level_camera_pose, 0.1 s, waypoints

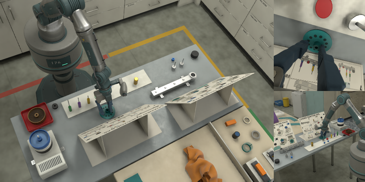R -27 1418 691, 17 93 -33, 89 0 45, 34. Base. Camera 1444, 8 86 50, 100 -9 0
R493854423517593467589500545034 B500500500

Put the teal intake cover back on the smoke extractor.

R493855422516593466590500544000
